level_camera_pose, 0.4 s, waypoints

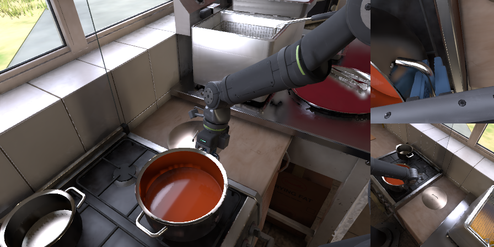R 35 577 495, -16 96 -21, 56 27 79, 10. Camera 659, -4 64 77, 100 6 0
R509644374484596479556527579010

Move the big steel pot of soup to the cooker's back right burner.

R509637374480594472554534577000
